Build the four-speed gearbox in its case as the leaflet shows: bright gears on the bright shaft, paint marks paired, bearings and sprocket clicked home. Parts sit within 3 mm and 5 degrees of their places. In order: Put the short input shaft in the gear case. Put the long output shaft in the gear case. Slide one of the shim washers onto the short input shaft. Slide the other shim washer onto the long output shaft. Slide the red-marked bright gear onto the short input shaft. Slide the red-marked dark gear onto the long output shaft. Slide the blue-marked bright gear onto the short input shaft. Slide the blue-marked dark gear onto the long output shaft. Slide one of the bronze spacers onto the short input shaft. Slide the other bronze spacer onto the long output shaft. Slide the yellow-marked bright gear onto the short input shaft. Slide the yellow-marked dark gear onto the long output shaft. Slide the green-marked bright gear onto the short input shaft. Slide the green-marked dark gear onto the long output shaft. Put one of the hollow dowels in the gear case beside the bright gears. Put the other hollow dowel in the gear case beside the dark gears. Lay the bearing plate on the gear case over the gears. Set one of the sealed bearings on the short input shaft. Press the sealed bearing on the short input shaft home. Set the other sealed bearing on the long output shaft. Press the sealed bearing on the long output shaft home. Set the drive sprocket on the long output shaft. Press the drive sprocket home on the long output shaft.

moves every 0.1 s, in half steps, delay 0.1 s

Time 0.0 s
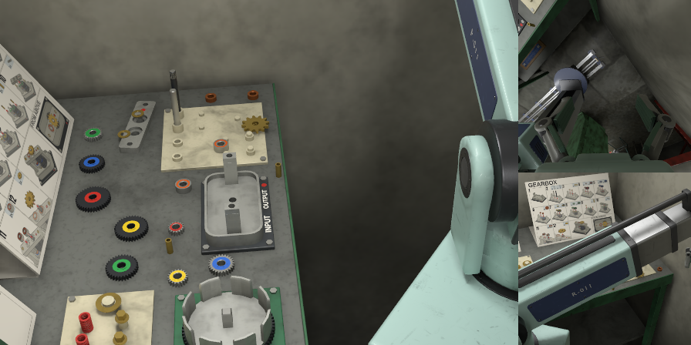C538 R567652573500600500556500583096e567603549

hold
B497504500
B489514500
B480527500
B472537500
B467542500
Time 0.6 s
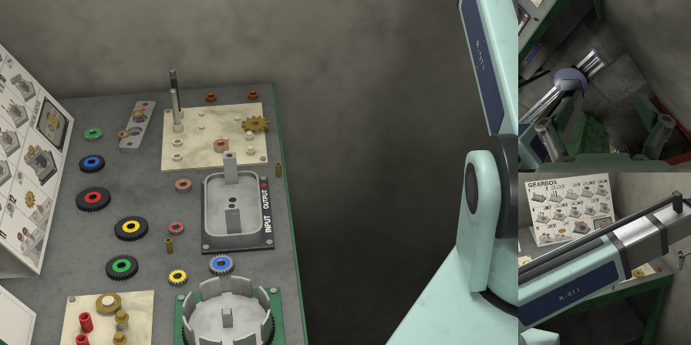C538 R567653563500600500556500583096e568603542

B468541500
B473535500
B481525500
B491512500
hold
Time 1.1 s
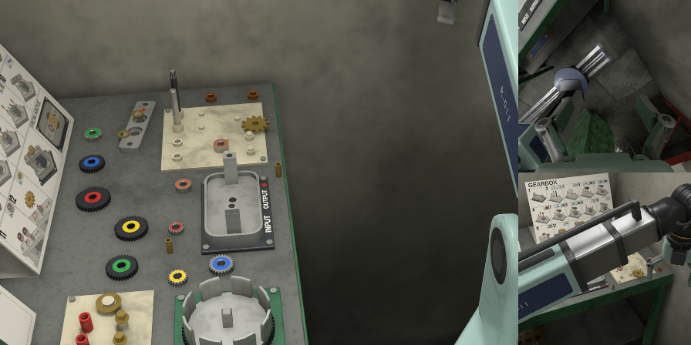C538 R568652540500600500556500583096e569603517

hold
hold
hold
hold
hold
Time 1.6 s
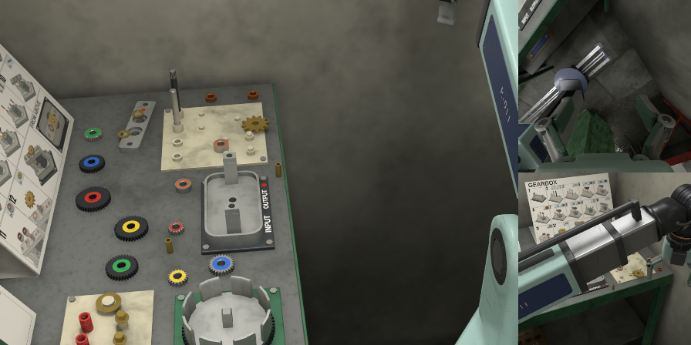C538 R568653540500600500556500583096e569603517

R475500507500504500460
R446500516500510500460
R409500527500518500460
R389502532500524500460
R375502536500528500460
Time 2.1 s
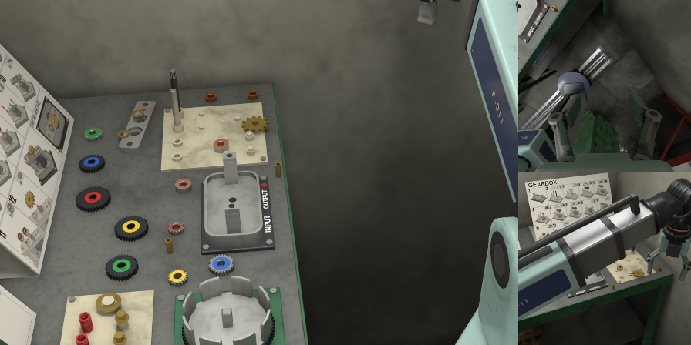C538 R559653543500600500562500579065e563603519

R369502536500528500481
R368504538500528500500
R369506536501530501500
R369508536500530503500
R369510536500530503500
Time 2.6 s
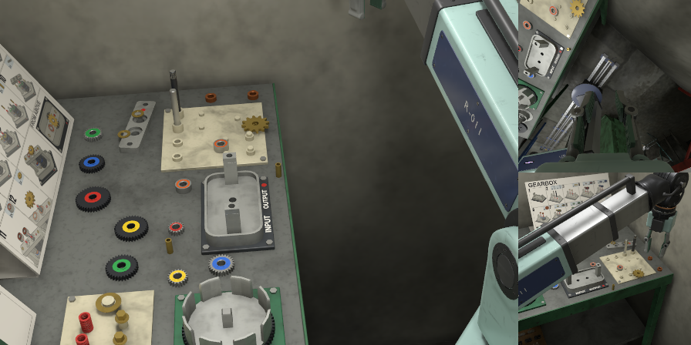C538 R531653551501600500577499564036e539603527

R369512536499530501500
R368514538500530500500
R370516537500530500500
R370520537501528501500
R372526536501528501500
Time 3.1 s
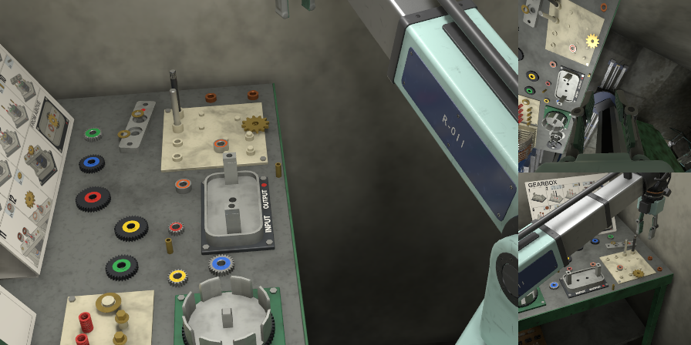C538 R503656559501600500589499545036e515605536

R372530536501528501500
R372536536500530500500
R375542536499530501500
R379550534499528501500
R383558532500526503500
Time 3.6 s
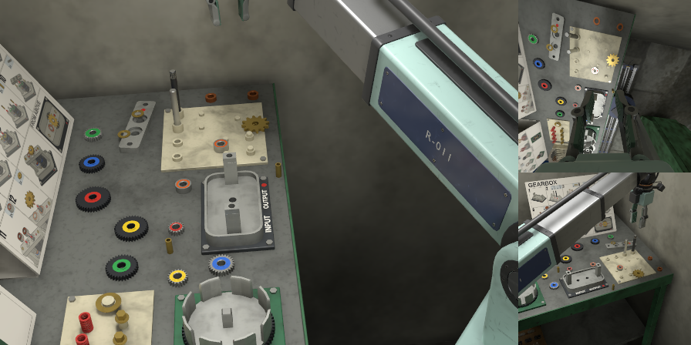C538 R476664566501600500597499525036e490610544

R390570531501524501500
R400584529501524501500
R416600525500520500500
R435610519500514500500
R457604512500510500500
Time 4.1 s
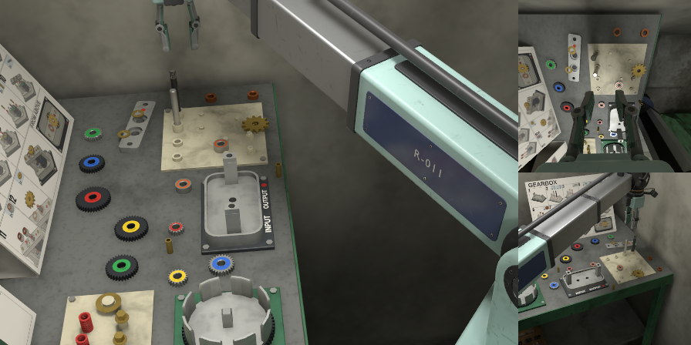C538 R455681573500600500600500508036e470624552

R473590506
R487558502
R496528502
hold
hold
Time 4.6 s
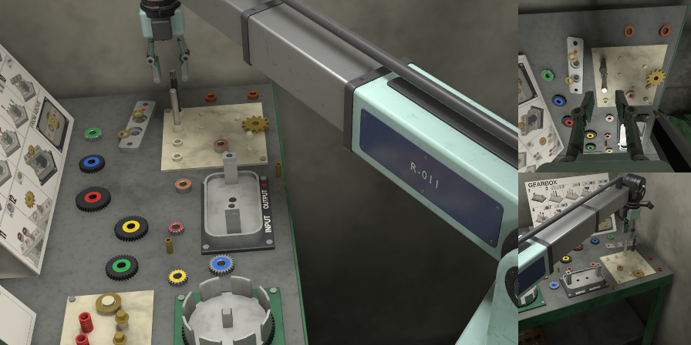C538 R450695574501600500600500505036e464638554

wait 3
R499516499
R499532499
R499546499
R500550500
R500550500
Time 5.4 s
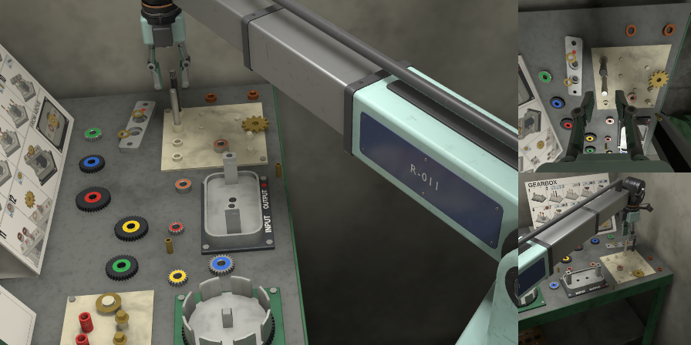C538 R450699574500600500600500505036e464642553

R500546500
R500532500
hold
R500506500
hold
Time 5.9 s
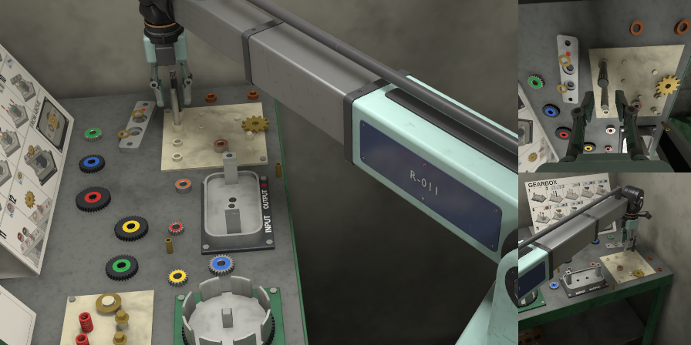C538 R450708574500600500600500505036e464650553

R500500500501500501465
hold
hold
hold
hold
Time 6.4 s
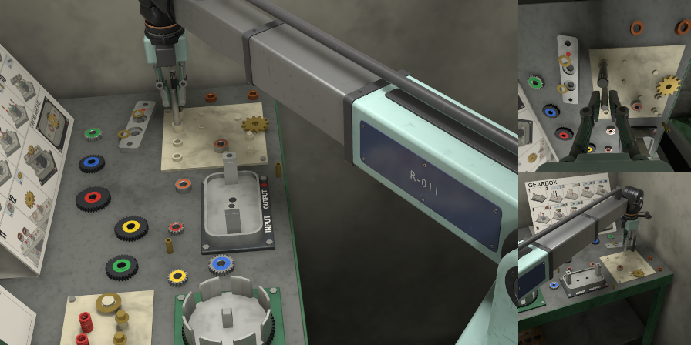C538 R450708574500600500600500505011e464650553

hold
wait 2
R500476500
R500454497
R505442486
R512446468
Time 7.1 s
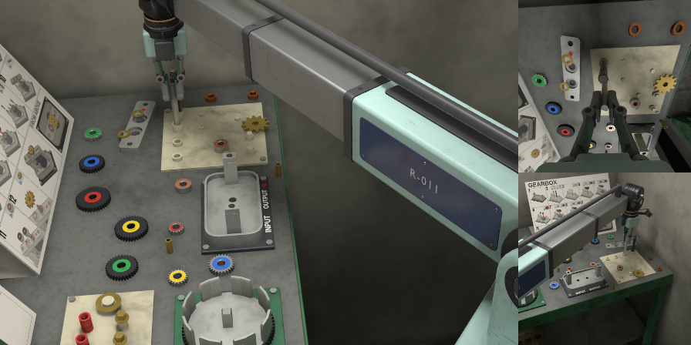C538 R450703573500600500600500505011e464647553

R525456439
R537468413
R545478393
R547486384
R548490382
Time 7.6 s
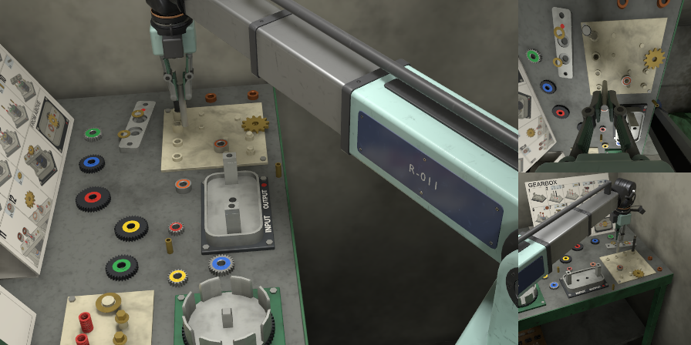C538 R456696558500600501600500505011e470639540

R550496381
R550498381
R550502381
R550504381
R550508381
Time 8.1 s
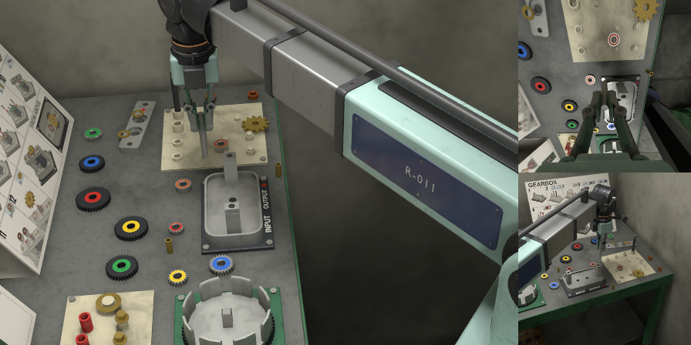C538 R466695533500600501600500505011e481638515

R550514384
R546520388
R537528410
R526534438
R514526467
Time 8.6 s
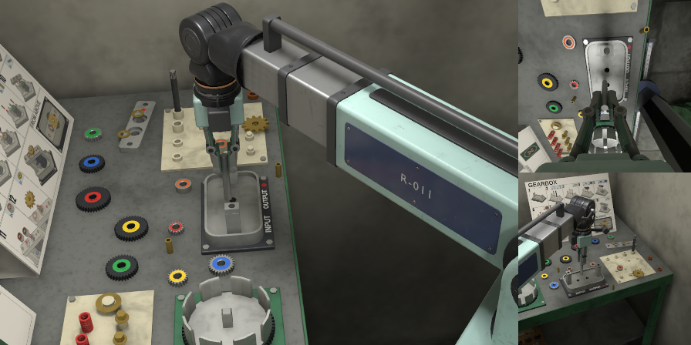C538 R476699510500600501600500505011e492641492

R505516486
R501504496
hold
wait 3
R500508500
R500516500
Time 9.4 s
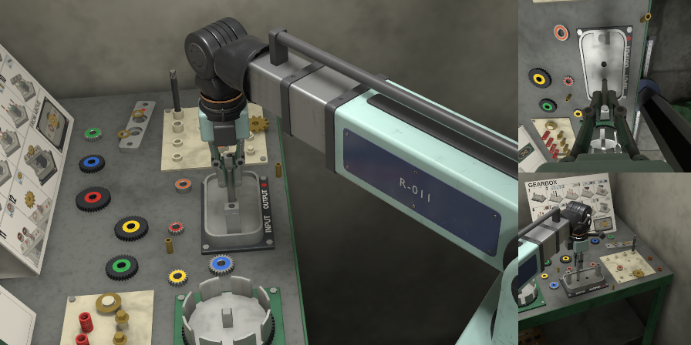C538 R477702507500600500600500505011e494644488

R500522500
R500522500
R500520500
R500518500
R500512500
